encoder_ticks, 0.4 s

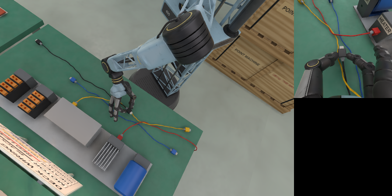R joints -40 72 -37 118 108 77 -87, 553 246 908, -3 68 -74, 99 12 6, 21, tips 0 -25 176, 30 99 175, 0 20 178, -30 94 176. Torso joints 730. Base. Camera 787 493 1825, -37 -25 -90, -84 50 21
1590,2865,1631,3393,3279,2924,1058,21,0,-25,176,30,99,175,0,20,178,-30,94,176,730,0,0,2048

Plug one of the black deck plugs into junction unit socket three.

1594,2824,1625,3444,3329,2913,1096,6,0,-14,172,30,99,175,0,5,172,-30,94,176,730,0,0,2048
